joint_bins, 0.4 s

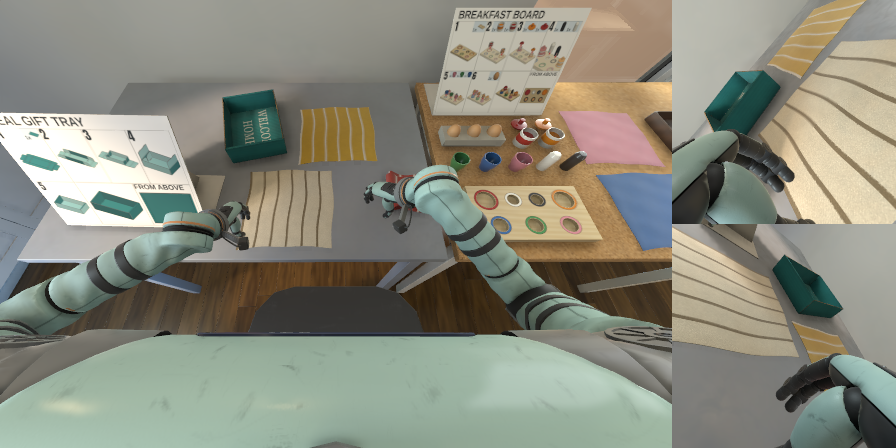R joints 18 30 -29 124 60 -94 37, 390 -109 886, 0 0 -100, 76 65 0, 47, tips 13 10 105, 18 70 106, 4 69 105. L joints 8 60 -36 137 40 -88 88, 345 242 869, 1 0 -100, -100 0 -1, 36, tips 13 -15 104, 18 -63 105, 3 -64 105. Torso joints 296. Base. Head 0 60. Camera 94 0 1403, 43 0 -90, 0 -100 0

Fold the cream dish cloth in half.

116 82 99 126 54 100 191 111 128 133 128 128 123 128 128 125 128 120 132 127 124 116 143 124 113 128 128 128 128 128 128 128 128 128 129 128 128 128 128 128
